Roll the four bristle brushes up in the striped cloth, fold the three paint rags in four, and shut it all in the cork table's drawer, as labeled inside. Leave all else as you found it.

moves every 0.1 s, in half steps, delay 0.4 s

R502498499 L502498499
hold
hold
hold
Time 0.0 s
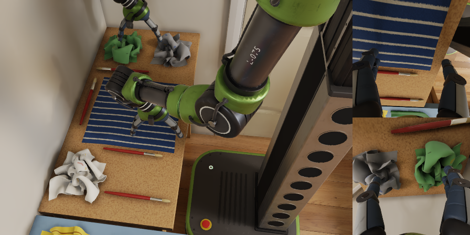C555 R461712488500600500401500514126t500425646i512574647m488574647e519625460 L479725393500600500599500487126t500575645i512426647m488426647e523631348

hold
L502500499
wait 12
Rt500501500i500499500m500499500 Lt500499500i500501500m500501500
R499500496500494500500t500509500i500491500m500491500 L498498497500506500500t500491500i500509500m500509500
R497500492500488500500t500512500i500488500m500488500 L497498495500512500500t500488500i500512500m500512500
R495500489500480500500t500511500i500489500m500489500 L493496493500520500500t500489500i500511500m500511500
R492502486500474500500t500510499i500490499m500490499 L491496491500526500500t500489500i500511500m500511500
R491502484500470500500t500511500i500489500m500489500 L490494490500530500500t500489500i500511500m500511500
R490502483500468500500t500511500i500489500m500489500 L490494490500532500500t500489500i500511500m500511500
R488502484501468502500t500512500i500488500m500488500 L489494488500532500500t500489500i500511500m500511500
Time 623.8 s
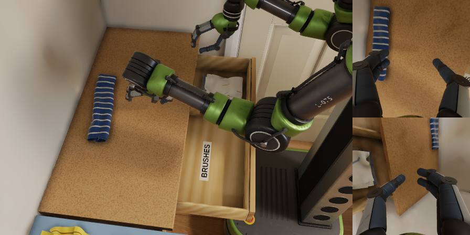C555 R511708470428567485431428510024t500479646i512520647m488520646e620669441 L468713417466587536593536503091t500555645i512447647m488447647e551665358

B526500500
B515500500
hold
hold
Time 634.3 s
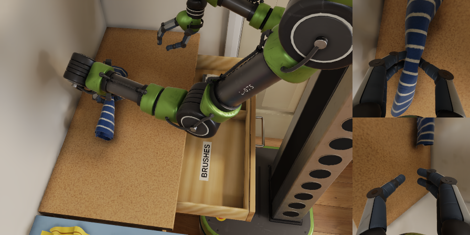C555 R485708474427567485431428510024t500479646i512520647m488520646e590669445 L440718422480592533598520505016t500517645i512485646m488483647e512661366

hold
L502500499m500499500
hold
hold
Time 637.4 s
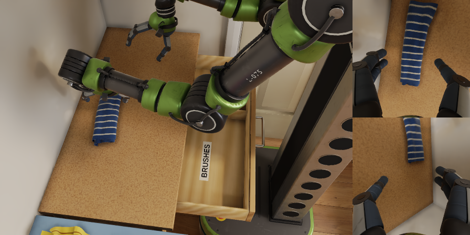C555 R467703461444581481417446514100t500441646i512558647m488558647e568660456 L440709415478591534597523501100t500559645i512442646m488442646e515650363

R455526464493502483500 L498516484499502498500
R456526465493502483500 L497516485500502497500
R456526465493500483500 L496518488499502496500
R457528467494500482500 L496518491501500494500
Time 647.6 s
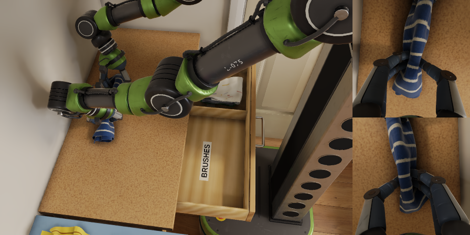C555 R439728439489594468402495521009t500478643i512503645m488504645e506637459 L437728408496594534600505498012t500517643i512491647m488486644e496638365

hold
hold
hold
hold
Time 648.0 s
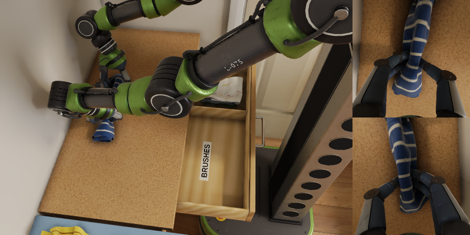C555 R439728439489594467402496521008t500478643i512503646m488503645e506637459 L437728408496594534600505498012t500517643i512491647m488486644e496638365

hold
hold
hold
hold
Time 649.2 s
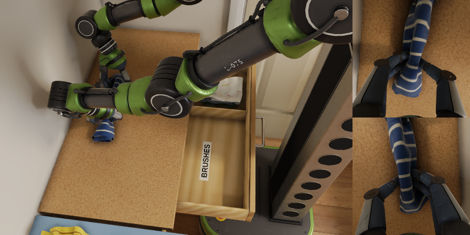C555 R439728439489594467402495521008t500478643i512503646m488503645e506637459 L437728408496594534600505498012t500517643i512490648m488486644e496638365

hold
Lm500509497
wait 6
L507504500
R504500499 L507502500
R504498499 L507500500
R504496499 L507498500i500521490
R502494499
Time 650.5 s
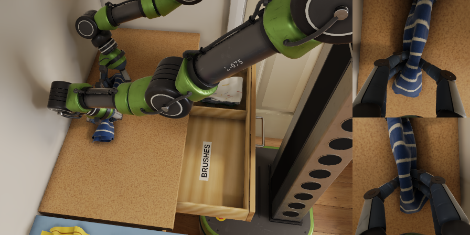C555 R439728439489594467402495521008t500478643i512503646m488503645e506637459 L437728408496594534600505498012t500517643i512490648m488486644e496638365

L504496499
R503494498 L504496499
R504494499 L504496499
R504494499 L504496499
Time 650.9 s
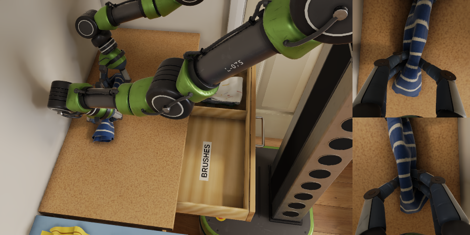C555 R439728440489594467402496521008t500478643i512503646m488503645e507637459 L437728408496594534600505498012t500517643i512490648m488486644e497639365

L504496499
R502494499 L504494499
R502494499
L503496500
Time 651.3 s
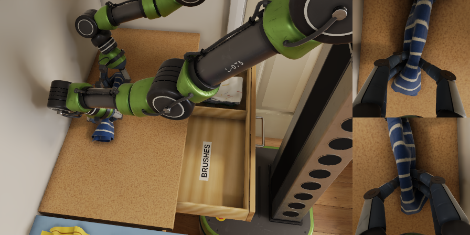C555 R440727439489594468402495521008t500478643i512503646m488503645e508638459 L437727408497594534600504498011t500517643i512490648m488487644e497639365

hold
hold
hold
hold
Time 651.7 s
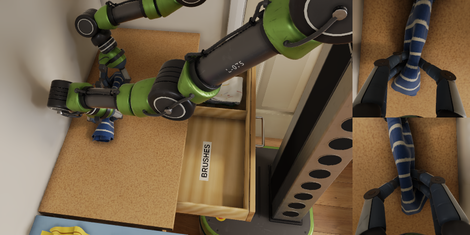C555 R439727439489594467402495521008t500478643i512502646m488503645e508638459 L437727408497594534600504498011t500517643i512490648m488488644e498640365

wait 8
R509494499500500503500 L509494499500500503500
R515490497501500504500 L516490498501500504500
R528486495501500509500 L528486498501500509500
R538484495503502510500 L538484495501502512500
R547484494503502510500 L545486495501502512500t500484493
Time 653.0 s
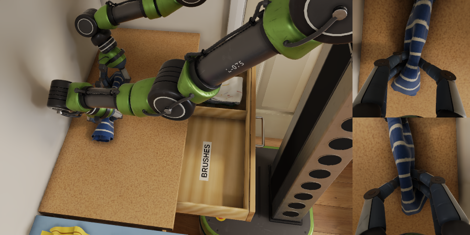C555 R439726439489594467402495521008t500478643i512502646m488503645e509639459 L437727408497594534600504498011t500517643i512490648m488488644e498640365

R550486491503500510500m500488494 L550488494501500512500
R550490491503500510500 L550490491500500510500
R551494489501500509500 L550492491500500510500
R550496487501500509500 L549494490
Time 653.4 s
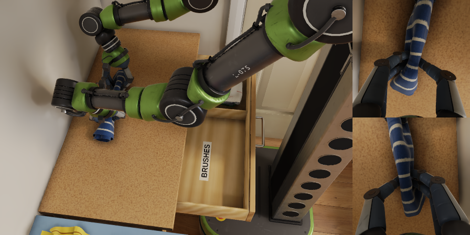C555 R442725439485594468403492521008t500478643i512502646m488502645e516644458 L440725408493594534600508498011t500517643i512490648m488488644e505645363

R550496487501500509500 L550496487500502507500
R549496483 L548496485500500507500
R548496481501500504500 L547498484
R547498479 L546498482501500504500
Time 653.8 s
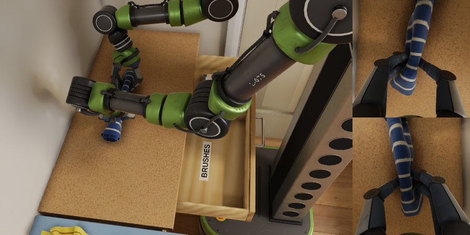C555 R450723438480593469403486521008t500478643i512503646m488502645e529651457 L448724406487593534599514499011t500517643i512490648m488487644e517652359

R547498479501500502500 L545498480
R545500478501500502500 L545498480500502503500
R545500478501500504500 L544500479
R545500478 L544500479500500503500
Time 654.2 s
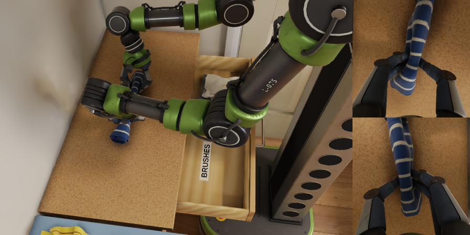C555 R458723436476592470404482521008t500478643i512503646m488502645e540655456 L455723404484593534598518499011t500517643i512490648m488487644e528656356

R545500478 L544500479
R544498476 L543498477500500503500
R543498474501500502500 L543498477
R543500474 L541500476
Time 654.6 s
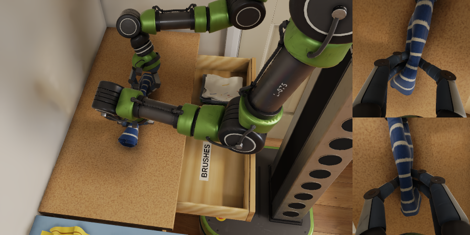C555 R465723432475592470404481521008t500478643i512503646m488502645e548658456 L462723401482592534598519498011t500517643i512490648m488487644e536658353

R545500473 L541500476501500502500
R544500472 L543500474t500484494
R544500472 L543498474
R542498473500500503500 L540498474
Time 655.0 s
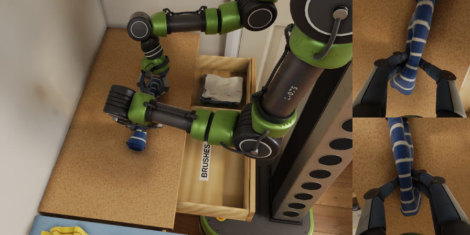C555 R473723428474592471404479521008t500478643i512503646m488502645e557659456 L470723397481592534598521498011t500517643i512491648m488487644e545659350

R542500473 L540498474
R542498473 L540500474500500503500t500483493i500521490
R542500473 L539500475m500508497
R537498476 L534500479
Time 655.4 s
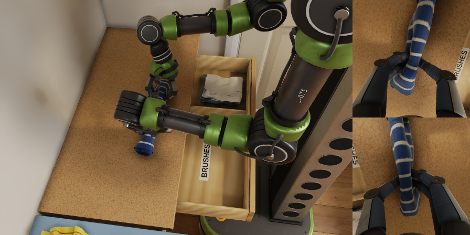C555 R479723424473592471405479521008t500478643i512503646m488502645e562659456 L475723393480592535598521499011t500517643i512491648m488487644e551660348

R528500480 L527498483
R518498487 L517498490
hold
hold
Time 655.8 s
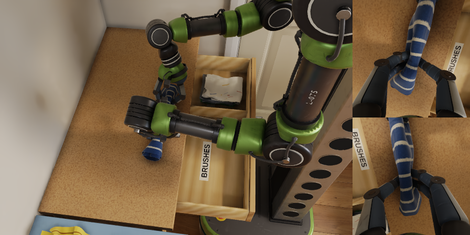C555 R485723420472592471405478521008t500478643i512503646m488502645e568660457 L482723389480592535597522499011t500517643i512491648m488487644e558659346

R502500499
hold
R502500499501498502500
hold
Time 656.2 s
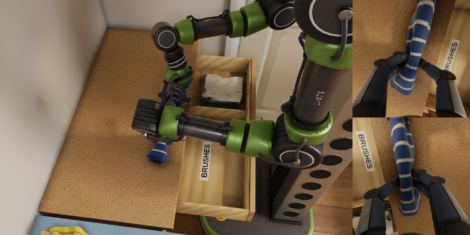C555 R489723418472592471405478521008t500478643i512503646m488502645e571660457 L485723386479592534597523498011t500517643i512491648m488487644e562659345

hold
hold
R500498500500500500500
hold
R505498497 L506498498
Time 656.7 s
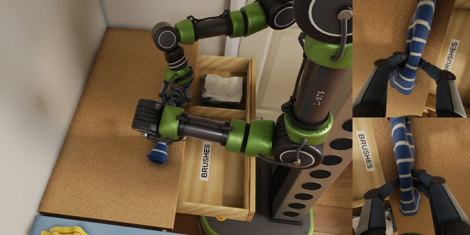C555 R489723417472592471405478521008t500478643i512503646m488502645e571660457 L485723386479592534597523498011t500517643i512491648m488487644e562659345

R511498495 L513498494
R521498488 L522498489
R530498484 L528498485
R536498482 L536498482
R539498479 L538498481
R539498479 L539498479
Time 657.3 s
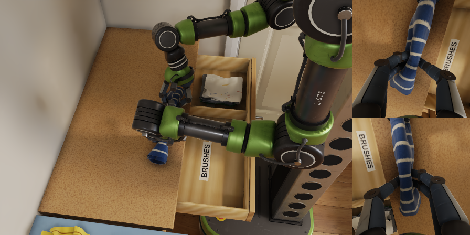C555 R490723417472592471405478521008t500478643i512503646m488502645e572660458 L486723386479592534597522498011t500517643i512491648m488487644e563659344

R539498479 L538498481
R539500479 L539498479
R539498479 L538498481
R541500481 L541498481
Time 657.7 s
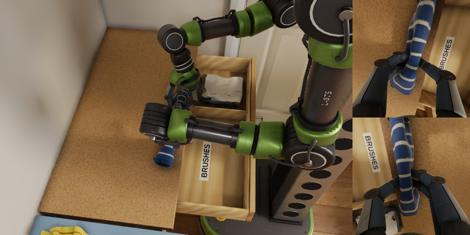C555 R495722414472592471405477521008t500478643i512503646m488502645e576659459 L491723383479592535597523498011t500517643i512491648m488487644e568658343

R541498481 L542498483
R542500483 L542500483
R542500483499500498500 L541500486499500498500
R540500484 L541500486
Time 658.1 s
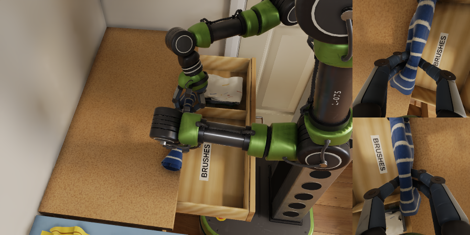C555 R501722411472592471405477521008t500478643i512503646m488502645e581659462 L497723379479592535597523498011t500517643i512491648m488487644e576657342

R541502486 L541500486500500497500
R541504486500500497500 L540504487
R541506486 L540508487500500497500
R537514486499500496500 L536514489499500496500
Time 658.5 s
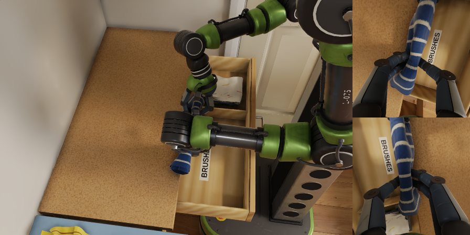C555 R508722408472592471405478521008t500478643i512503646m488502645e585658465 L504723377480592534597522499011t500517643i512491648m488487644e583655341

R532522490 L533522491
R526530491498500494500 L525528494501502494500
R521534495498498494500 L522534497500500493500
R515538497497498492500 L516538498500500493500
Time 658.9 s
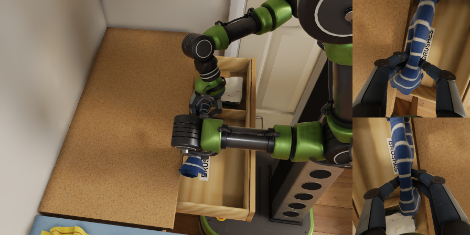C555 R514723406473592471405479521008t500478643i512503646m488502645e587657467 L510723374481592535598521499011t500517643i512491648m488487644e587653342

R510540497498500494500 L512540499500500493500
R506542498498500494500 L507542500
R504542499499500496500 L503542500501500494500
R500542500499500496500 L501542502499500496500
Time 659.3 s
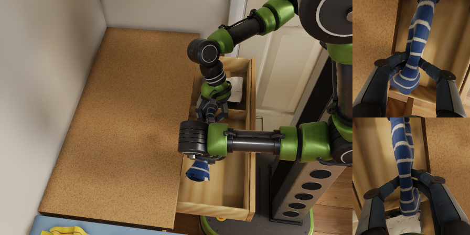C555 R519728404476592470404482521008t500478643i512503646m488502645e587657468 L515728373484592535598518498011t500517643i512491648m488487644e589652342

R500542500499500496500 L498542501499500496500
R502542499499500496500 L501542502499500496500
R506542498499500496500 L506542501501500494500
R513540498499500496500 L512538499501500494500
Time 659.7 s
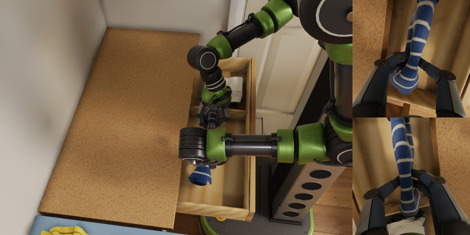C555 R520734404479593469403485521008t500478643i512503646m488502645e586657467 L516735373487593535599515498011t500517643i512491648m488487644e586653342

R519536496498500494500 L520536498501500494500
R525534494 L527532496498500494500
R528530495499500496500 L529530496
R533528494499498496500 L532526497499500496500
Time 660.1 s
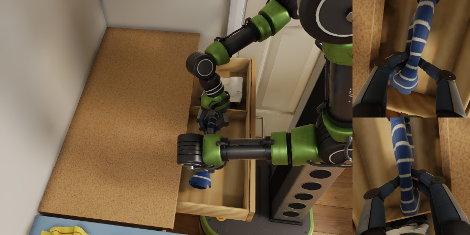C555 R520741404481593469403488521008t500478643i512503646m488502645e584658466 L516741373489593534599512498011t500517643i512491648m488487644e584654343

R535524495499498496500 L537524496
R538520495499500496500 L539520497501500494500
R538516495 L539518497
R535514495500500497500 L535514497
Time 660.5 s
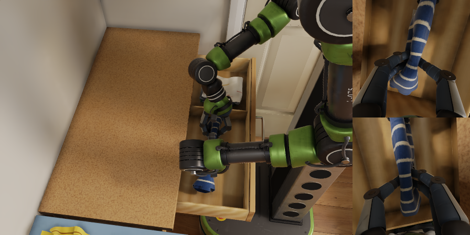C555 R524746404484593468403490521008t500478643i512503646m488502645e583658466 L519747372492594534600509498011t500517643i512491648m488487644e583655343

R529510496 L529510496
R519506496 L520506498
R510502497499500498500 L512502499
hold
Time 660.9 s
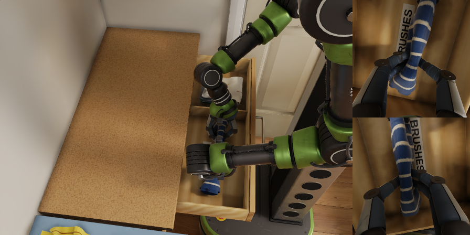C555 R530750403486594468403493521008t500478643i512503646m488502645e584658468 L526751371494594534600507498011t500517643i512491648m488487644e586654343

R502500499
hold
hold
R500502500t500516495i500487493m500490495 L500500500499500498500t500485494i500519491m500507497
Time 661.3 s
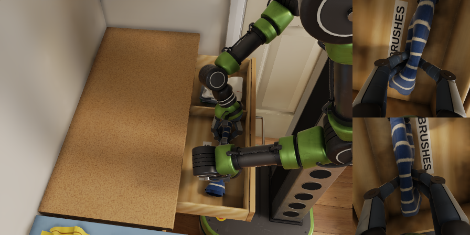C555 R533751402487594468402493521008t500478643i512503646m488502645e585657469 L529752371495594534600507498011t500517643i512491648m488487644e587653343

R500504500t500508498i500500498m500503499 L500502500500500497500t500495498i500505496m500499500
Rt500496501i500519501m500521502 L500504500t500509501i500487499m500487502
Rt500489502i500523501m500527502 Lt500516502i500478499m500481502
R502502499t500486502i500528500m500527501 L503502500t500518503i500476500m500483502
Rt500491501i500517500m500516500 Lt500511502i500485500
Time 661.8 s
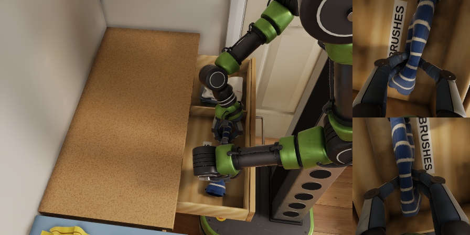C555 R533751402487594468402494521008t500478644i512503646m488502645e585657469 L529752371495594534600506498011t500517643i512491648m488487644e587653343

R503500500499500498500 Lt500503501i500494500
R503500500i500502500m500502500 Lm500499500
L503500500
hold
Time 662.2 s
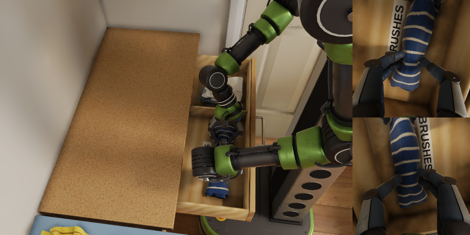C555 R533752402487594468402494521038t500470645i512524647m488525647e584657469 L529752371496594535600505498040t500530645i512474647m488472646e586653343

Lt500500499
hold
hold
hold
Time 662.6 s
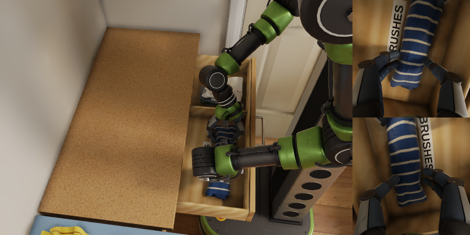C555 R534752402488594467402495521049t500466645i512532646m488532646e584657468 L530752371496594534600505498048t500533646i512468647m488468647e587653343

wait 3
R500502500 L498500501
hold
hold
L500500500
hold
hold
R500490500 L500490500
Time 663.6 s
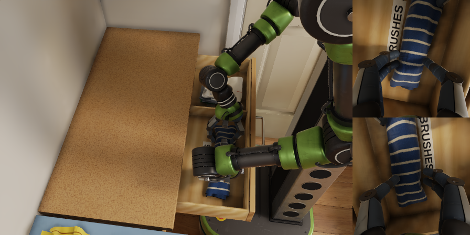C555 R534752402488594467402495521049t500466645i512532646m488532646e584657468 L530752371496594534600505498048t500533645i512468647m488468647e587653343

R500480500501500502500 L500480500
R498466501 L500466500500500503500
R498454501 L500456500
R498448501501500502500 L500448500
R500444500501500504500 L500444500500500503500
R500444500502500506500 L500444500500500507500
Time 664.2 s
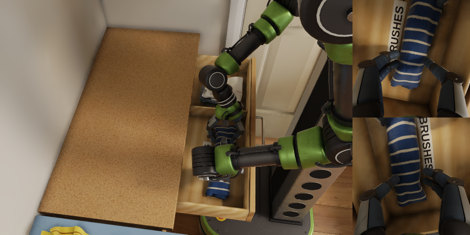C555 R534751402488594467402495521049t500466645i512532646m488532646e585657469 L529751371496594534600505498048t500533645i512468647m488468647e587653343

R500442500503500510500 L498444501501500512500
R500444500502500513500 L498444501500500514500
R500444500503500515500 L498442501500500514500
R497444500503500515500 L498442501500500514500
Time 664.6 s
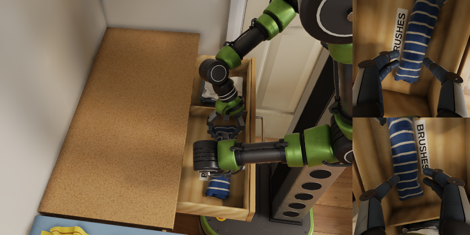C555 R533744402487594468403493521049t500466645i512532646m488532646e588656471 L529744371494594534600507498048t500533645i512468647m488468647e591651342

R497444500503500515500 L498444501500500514500
R497452500502500513500 L498452501500500514500
R500462500503500510500 L500464500501500512500
L500478500
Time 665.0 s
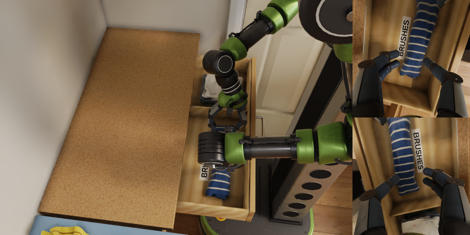C555 R533734402480593469403487521049t500466645i512532646m488532646e591655475 L529735371488593534599514498048t500533645i512468647m488468647e597648340

R500488500501500504500
hold
hold
hold
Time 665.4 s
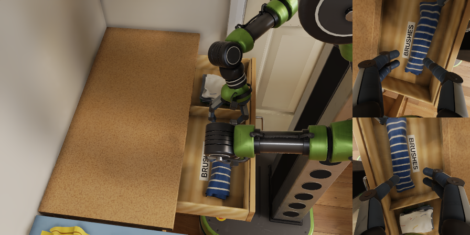C555 R532726402473592471404479521049t500466645i512532646m488532646e593653479 L529726371481592534598521498048t500533645i512468647m488468647e603645339

B499500500
B493500500
B482500500
B468500500
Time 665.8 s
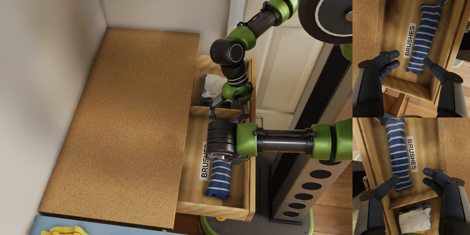C555 R532725402472591471405477521049t500466645i512532646m488532646e593653480 L528725371480592535597522498048t500533645i512468647m488468647e604644338

B456500500
B446500500
L506498498 B440500500
B438500500
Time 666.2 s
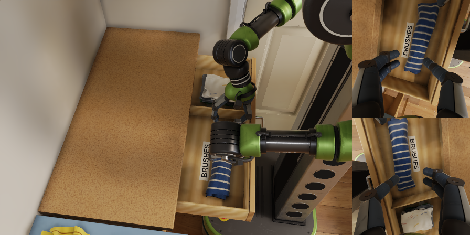C555 R536725402472592471405478521049t500466645i512532646m488532646e596653480 L532725371480592535598522498048t500533645i512468647m488468647e607644338

B440500500
B444500500
B450500500
B459500500
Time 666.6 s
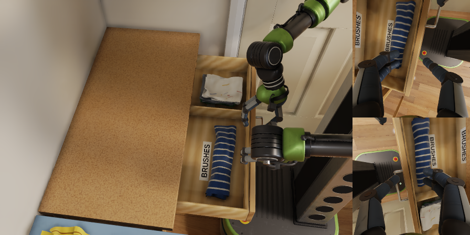C555 R561725399472591471405477521049t500466645i512532646m488532646e618653477 L557725367479592535597523498048t500533645i512468647m488468647e629644335

B471500500
B485500500
hold
hold
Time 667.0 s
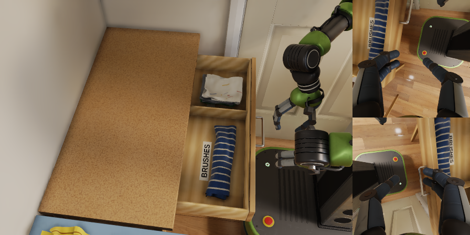C555 R584725395471591471405477521049t500466645i512532646m488532646e642653473 L580725364479591535597523498048t500533645i512468647m488468647e653644332

hold
hold
hold
hold
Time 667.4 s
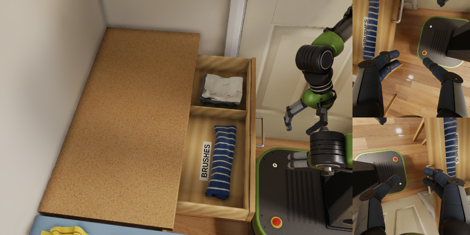C555 R589725395472591471405477521049t500466645i512532646m488532646e650653472 L585725363480592535597522498048t500533645i512468647m488468647e660645331

hold
hold
hold
R486498512502500503500t500504500i500496500m500496500
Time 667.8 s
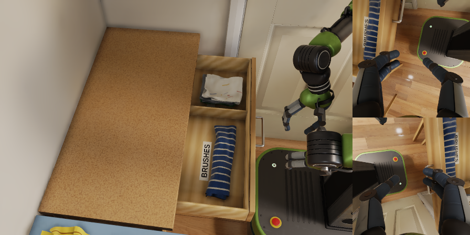C555 R590725395472591471405477521049t500466645i512532646m488532646e650653472 L585725363479592535597523498048t500533645i512468647m488468647e661644331

R473496524505500507500t500505500i500495500m500495500
R454492542506498513500
R439490556509498516500t500505500i500495500m500495500
R427488564511498519500t500505500i500495500m500495500
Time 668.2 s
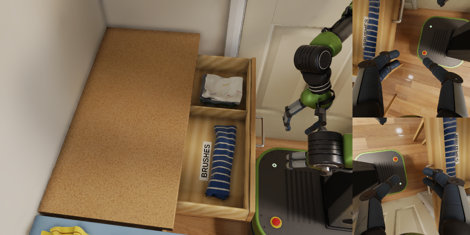C555 R589725395471591471405477521048t500467645i512532646m488532646e650653472 L585725363480592535597522498048t500533645i512468647m488468647e661644331

R423488567512498521500t500505500
R421488568513498522500t500505500i500495500m500495500
R422488570513498522500t500505500i500495500m500495500
R422490570512498521500t500505500
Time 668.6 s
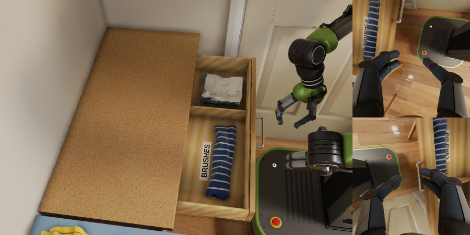C555 R582724401466590474406470519037t500472645i512526646m488526646e653653470 L585725363480592535597522498048t500533645i512468647m488468647e661644331

R422494570511498519500t500505500i500495500m500495500
R423502572510500515500t500505500i500495500m500495500
R423510572510500507500t500505500
R424518573510502503500t500505500i500495500m500495500
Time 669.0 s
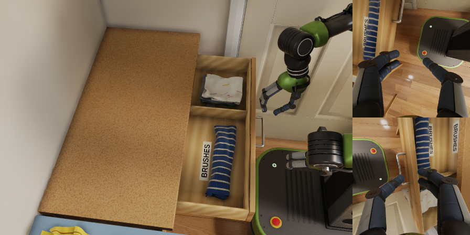C555 R569722413456587479410458516026t500478645i512521646m488521646e655653463 L585725363480592535597522498048t500533645i512468647m488468647e661644331

R423522572507504500500t500505500i500495500m500495500
R424526573506504498500t500505500
R426526572508504497500t500505500i500495500m500495500
R426528572508504497500t500505500i500495500m500495500
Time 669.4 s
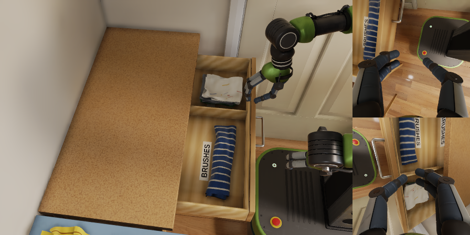C555 R556722424450585483414451513015t500484645i512516646m488516646e653655456 L585725363480592535597522498048t500533645i512468647m488468647e661644331

R426528572508504497500t500505500i500495500m500495500
R426528572505504497500t500504500i500495500m500495500
R428526571506504498500t500501500i500499500m500499500
R438522561506504498500t500504499i500497499m500497499
